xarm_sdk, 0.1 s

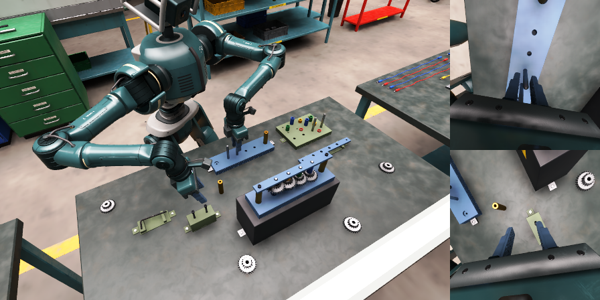R 389 -353 129, 24 23 -94, 71 -71 0, 46. L 354 -72 75, 1 1 -100, 86 -52 0, 22. Base. Camera 722 -667 779, -41 56 -72, 84 54 -6
right.set_servo_cartesian([388.9, -353.1, 128.8, 179.9, -19.5, 45.0])
right.set_gripper_position(356)
left.set_servo_cartesian([353.6, -72.5, 74.7, 179.9, -0.7, 58.8])
left.set_gripper_position(169)
base.move(0.0, 0.0, 0.0)

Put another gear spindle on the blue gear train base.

left.set_servo_cartesian([353.6, -72.5, 83.2, 179.9, -0.7, 58.8])
base.move(-0.1, 0.1, 0.0)
